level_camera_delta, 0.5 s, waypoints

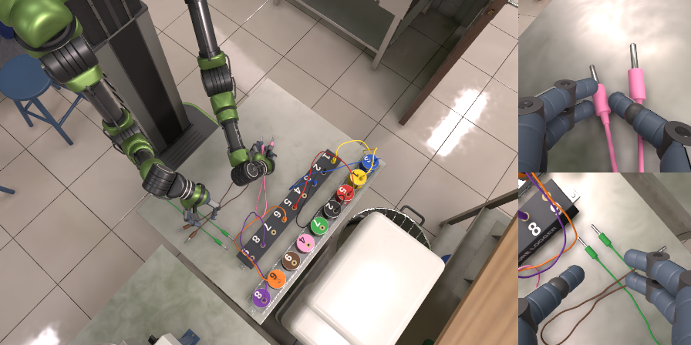R -168 1186 261, 17 91 -38, -96 8 -25, 36, tips 0 -27 145, 12 26 147, -12 26 146. L 27 1352 584, 1 58 81, 91 33 -25, 10, tips 0 12 144, 12 -14 146, -12 -16 147. Base. Camera 1369, 1 94 33, 100 -1 0

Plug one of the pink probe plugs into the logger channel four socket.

R501500500500500500501t500500500i500500500m500500500 L502504501500500500495t500501501i500509500m500502500 B500500500
